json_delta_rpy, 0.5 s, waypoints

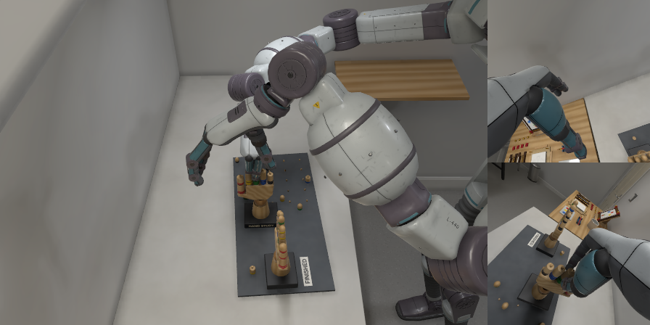R 724 -120 222, 1 1 -100, 17 98 1, 6, tips 21 39 153, 24 77 155, 9 55 78. L 804 205 570, 0 0 -100, -100 0 0, 119, tips 22 14 152, 30 -130 154, 6 -130 154. Base. Camera 841 861 1215, -6 -72 -69, -99 14 -5

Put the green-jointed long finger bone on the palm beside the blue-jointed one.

{"right": {"position": {"x": 0.1, "y": 0.0, "z": -0.9}, "grip": 0.08, "thumb": {"thumb_x": 0.0, "thumb_y": -2.3, "thumb_z": -0.1}, "index": {"index_x": 0.0, "index_y": 2.4, "index_z": 0.0}, "middle": {"middle_x": 0.0, "middle_y": -1.0, "middle_z": 3.0}}, "left": {"position": {"x": 0.2, "y": 0.0, "z": 0.1}}, "base": {"forward": 0.2, "left": 0.0, "turn_left": 0.0}}
